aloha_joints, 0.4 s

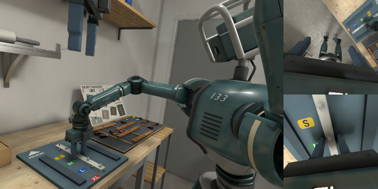R joints 94 34 -115 78 -81 68 76, 542 -214 28, 1 0 -100, -57 -82 0, 37. L joints 147 11 -129 61 -32 102 -144, 467 112 454, 0 0 -100, 0 -100 0, 110. Torso joints 456. Base. Camera 375 473 425, -11 -98 -15, -99 9 13
[2.572, 0.195, -2.255, 1.069, -0.562, 1.780, -2.513, 1.00, 1.647, 0.586, -2.013, 1.355, -1.416, 1.191, 1.331, 0.34, 0.456, 0.000, 0.000, 0.000]

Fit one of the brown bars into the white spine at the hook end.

[2.572, 0.195, -2.255, 1.070, -0.562, 1.780, -2.513, 1.00, 1.706, 0.630, -1.992, 1.396, -1.398, 1.252, 1.260, 0.34, 0.456, 0.000, 0.000, 0.000]
